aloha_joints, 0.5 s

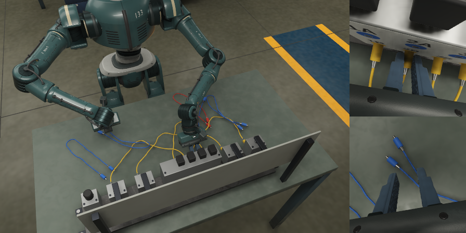R joints 91 38 -113 94 113 -88 -133, 376 -191 102, -50 -3 -86, -6 100 0, 28. L joints 64 24 -77 73 42 -67 56, 631 132 54, 50 3 -87, 3 -100 -1, 13. Torso joints 482. Base. Camera 1151 -148 1056, -59 21 -78, 34 94 0
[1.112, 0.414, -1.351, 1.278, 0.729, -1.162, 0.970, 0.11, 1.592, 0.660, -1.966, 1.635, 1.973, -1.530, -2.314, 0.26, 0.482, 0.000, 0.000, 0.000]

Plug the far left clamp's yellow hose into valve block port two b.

[1.110, 0.420, -1.353, 1.292, 0.726, -1.170, 0.980, 0.00, 1.572, 0.575, -2.039, 1.740, 1.726, -1.583, -2.709, 0.26, 0.484, 0.000, 0.000, 0.000]
